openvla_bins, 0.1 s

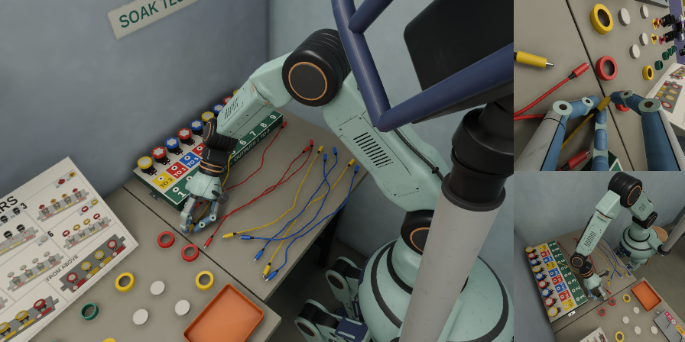R -169 146 883, -31 94 15, -94 -28 -20, 17, tips 0 -9 146, 21 15 147, -11 9 147. Base. Camera 781, -3 -65 -76

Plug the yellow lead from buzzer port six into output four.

128 127 128 117 124 131 4 128 127 129 128 126 128 129 126 128 128 128 128
